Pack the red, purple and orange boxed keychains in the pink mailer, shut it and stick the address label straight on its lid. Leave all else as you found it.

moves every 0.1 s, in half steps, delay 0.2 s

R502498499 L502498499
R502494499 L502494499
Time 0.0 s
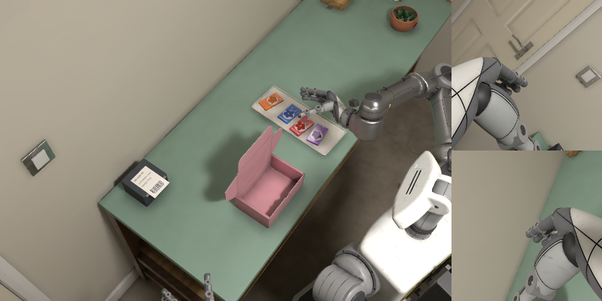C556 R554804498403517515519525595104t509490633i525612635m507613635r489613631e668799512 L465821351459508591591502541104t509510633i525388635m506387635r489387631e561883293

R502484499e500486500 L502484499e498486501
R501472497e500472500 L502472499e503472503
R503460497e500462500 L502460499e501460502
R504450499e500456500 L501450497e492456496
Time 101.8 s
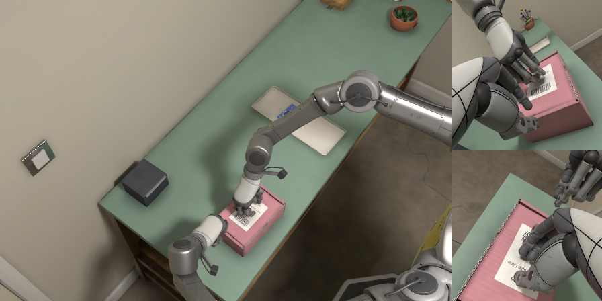C556 R514851426524596511435525428025t515530634i524571635m507571635r488572631e586750461 L487846399518595527453532418004t516464635i517435636m507453580r489457571e506769302

R503500503e502520506 L494546489532496483500
R500484500i501501501m500503502r500502501 L499554496533496484500
R493474492499500498500m500503502 L505560502528498488500
R486470477 L510560505518498492500
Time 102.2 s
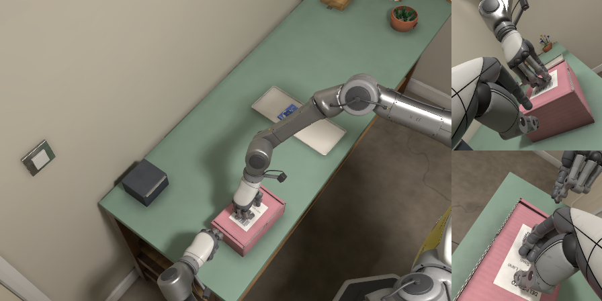C556 R513852425523597511435524428024t515530634i524570635m507569634r488571631e586753462 L484852395528582549461557428004t516464635i517435636m507453580r489457571e509785300

R479482469m500500499 L513542506509498497500
R476500468i499500500e483540468 L510516503504498499500
R484518478e488550479 L504504501
R495530491 Le498500511
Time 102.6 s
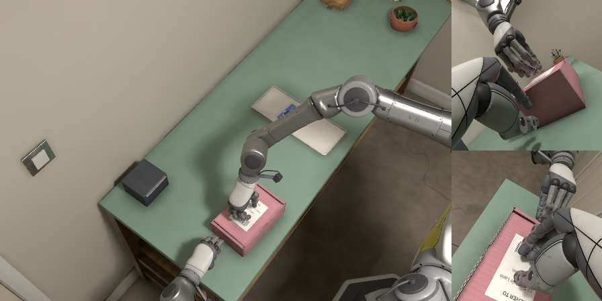C556 R508848420524596511435525428025t515530634i525571636m507572635r489572632e583754457 L485864396533572561466570437004t516464635i517435636m507453580r489457571e513800305

R502526499
R504514501
Rm500501502
Ri501501500m500502502
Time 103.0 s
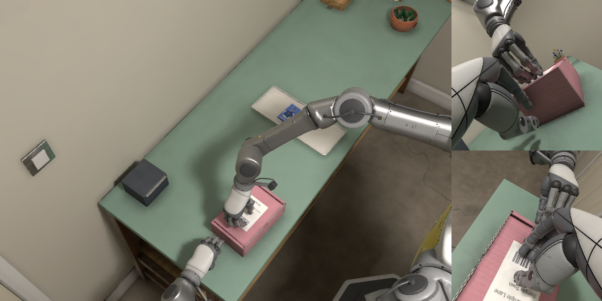C556 R506852418524596511435524428024t515530634i524570636m507570634r489571631e582758455 L485864397533572562467570437004t516464635i517435636m507453580r489457571e513800305

Ri501502500
hold
Rm500504503r500504501
Ri500503501m500505503
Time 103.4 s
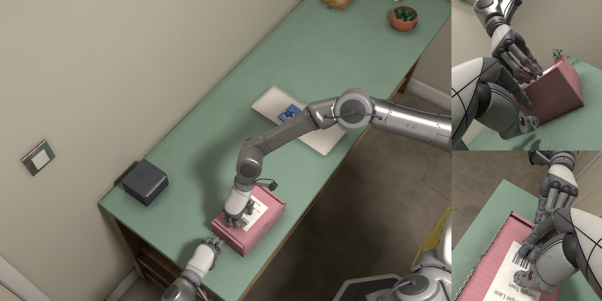C556 R506853418523597511435524428023t515530634i525570635m507569634r489570631e582759455 L485864396533572562467570437004t516464635i517435636m507453580r489457571e513800306

Ri500503501r500505501
Ri500504501m500506504 L501496502
hold
Rm500507504r500504501
Rr500504501
Rm500508504 L503498501
R506504504t500498500i500504501m500510504r500505501
R508476506t499495500i500508501m500514504r500509501
R511446509t499492500i500512500m499518502r500511501 L503498503
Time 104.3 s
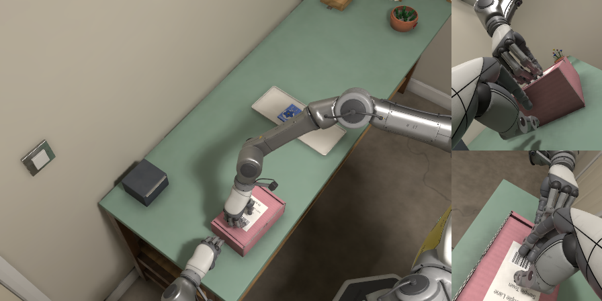C556 R506852418523597511435524428024t515530634i525572635m507569635r489573631e582759455 L485864397533572562467570437004t516464635i517435636m507453580r489457571e513800306

R524430526496506499500t498490500m500513499r500509500 L511496509
R544434548491510499500t498489499i500508499m500506497r500507499 L520496516
R562450569489514499500t498490499i500506499m500503498r500506499 L528496526
R568468580487518498500i500504500m500501499 L531496534
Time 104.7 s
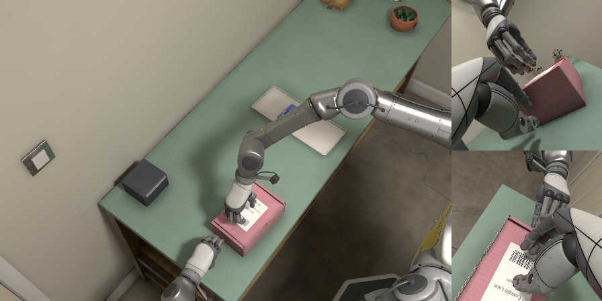C556 R509842422524597508433523430049t514521635i525584636m506587637r489585632e588747464 L486864398533572562467570437004t516464635i517435636m507453580r489457571e513800306

R571474583484518497500r500502500 L530498538
R571476583484518497500 L530498538
R571476583487518498500 L533496535i499499500
R573476583487518498500 L533496535
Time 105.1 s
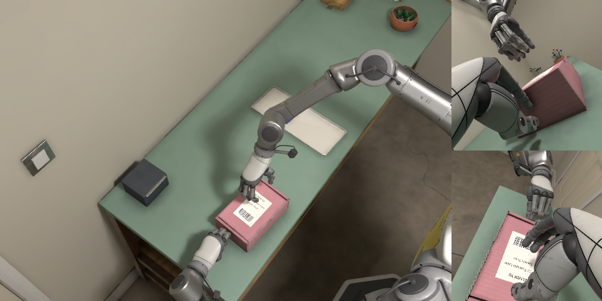C556 R524834438524597496424516437060t512513634i525589636m506589635r489589631e604740483 L492864406533572561467570436004t516464635i517435635m507453580r489457571e513800307

R573476583487518498500 L533498535
R571476583487518498500 L532498538
R571476583484518497500 L532498538
R570478580486518496500 L531498536
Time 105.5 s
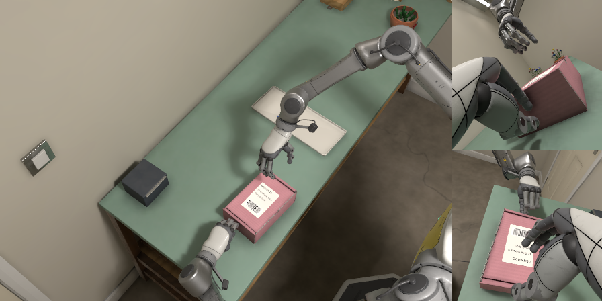C556 R539829456523596483416510446060t512513634i525589636m506589635r489589631e625738498 L498864413533572561467570436004t516464635i517436635m507453580r489457571e513801309

R563478571489516498500 L533498535
R551482556489512499500 L530498532i499498501
R528490533 L517498518
R510498509499502498500
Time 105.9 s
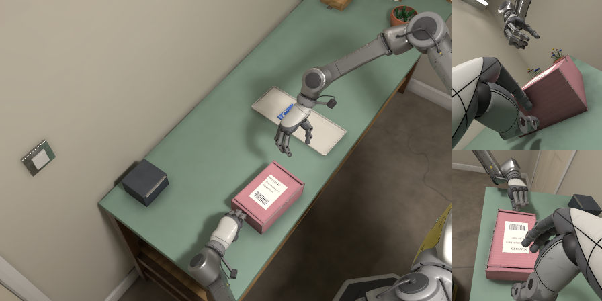C556 R553824472520593471410506457060t512513634i525589636m506589635r489589631e643738506 L505864421533572561466569436004t516464635i517435635m507453580r489457571e513803311

L499498498
hold
Li500501499
hold
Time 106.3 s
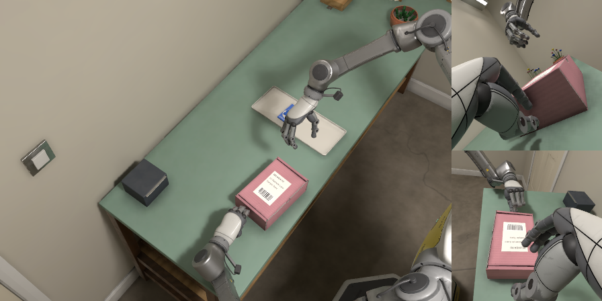C556 R555824474520593469409506458060t512513634i525589636m506589635r489589631e644738506 L506864423533572561467570436005t516464635i516434636m507453580r489457571e513803312

R502498499
L503498497
hold
hold
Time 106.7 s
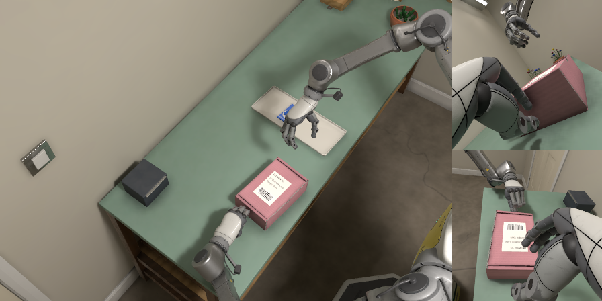C556 R555824474520593469409506458060t512513634i525589636m506589635r489589631e644738506 L506864423533572561466570436004t516464635i517435635m507453580r489457571e513803311

L502498499
hold
L494490489t499504500i499496500
L479474471t499507500i500492500
L472454461497498497500t498510499i499490500
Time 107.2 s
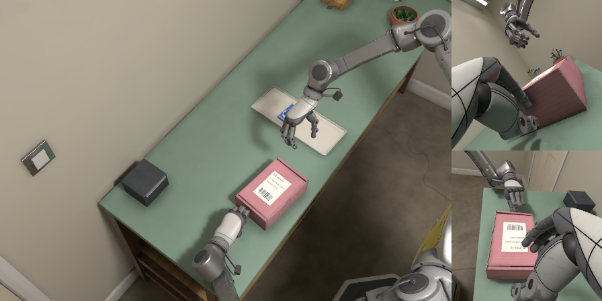C556 R555824474521593469409506458060t512513634i525589636m506589635r489589631e644738506 L506864423533572561467570437004t516464635i517435635m507453580r489457571e513803311

L472438463489494491500t499511499i500489500e484442472
L477424470483490487500t498511499i499489500e481428470
L483418476480488484500t498511500i500489500e484424472
L485414480477486483500t498510500i500490500
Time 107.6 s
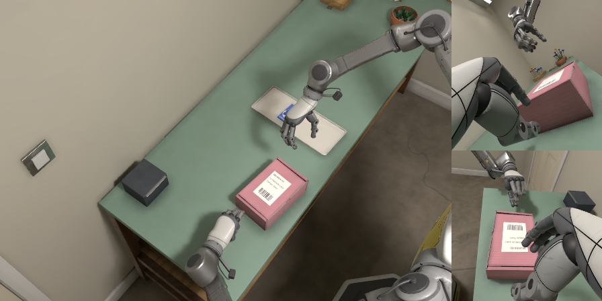C556 R555824474521593469409506458060t512513634i525589636m506589635r489589631e644738506 L500855416533573559470568433019t515474634i516425635m507453580r489457571e511795305

L483412482476486481500
L486418484479486482500
L488426483480488484500t500501500
L494448487486492490500
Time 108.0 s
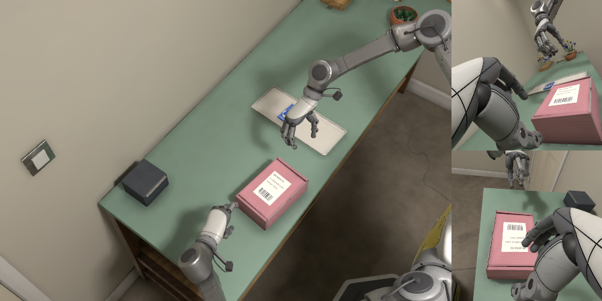C556 R555824474521593469409506458060t512513634i525589636m506589635r489589631e644738506 L496835410538578549488557418038t513487634i516412635m507453580r489457571e508773296

L499476496
hold
L502500499500500500500
hold
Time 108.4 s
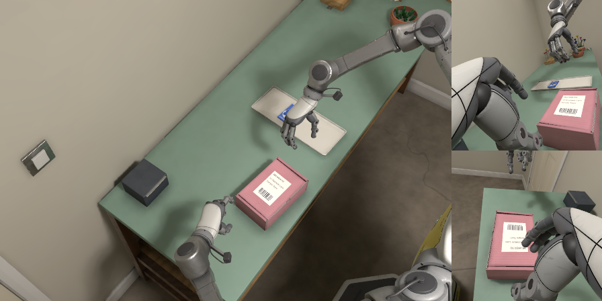C556 R555824474521593469409506458060t512513634i525589636m506589635r489589631e644738506 L494827408541580544496550414039t512487634i516411635m507453580r489457571e508766295

hold
hold
hold
L503498501
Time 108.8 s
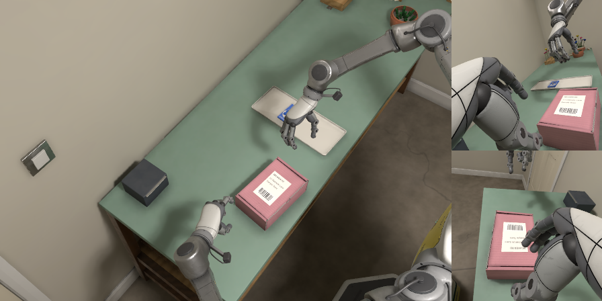C556 R555824474521593469409506458060t512513634i525589636m506589635r489589631e644738506 L494827408541580544496550414039t512487634i516411635m507453580r489457571e508766295

hold
hold
hold
hold
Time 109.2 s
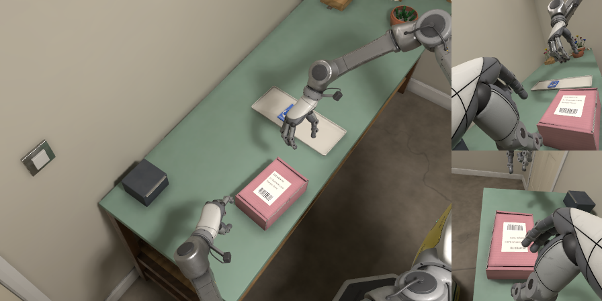C556 R555824474521593469409506458060t512513634i525589636m506589635r489589631e644738506 L494827408541580544496550414039t512487634i516411635m507453580r489457571e508766295

hold
hold
hold
hold
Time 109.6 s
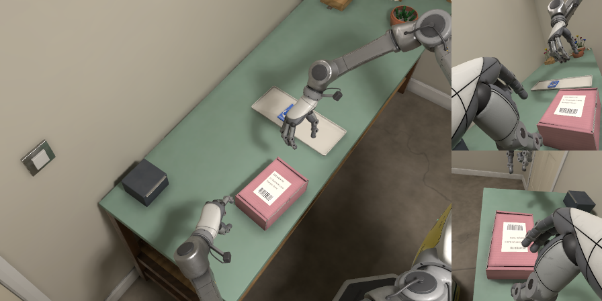C556 R555824474521593469409506458060t512513634i525589636m506589635r489589631e644738506 L494827408541580544496550414039t512487634i516411635m507453580r489457571e508766295

done
